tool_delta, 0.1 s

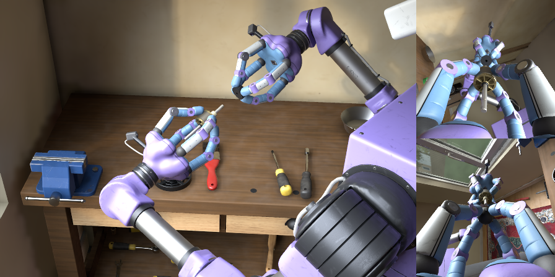R 84 715 1201, -73 37 -58, 52 84 -12, 24, tips 0 -22 177, 22 0 177, 0 22 177, -22 0 177. L -5 759 1127, 70 -34 63, -59 -77 24, 37, tips 0 28 177, 29 0 178, 0 -29 178, -27 0 177. Camera 1066, 0 58 81, 100 0 0

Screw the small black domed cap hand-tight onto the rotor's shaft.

R500500519501499500485t500520488i471500481m500470481r529500482 L499500500500500500485t502479488i468502481m502528484r521501489
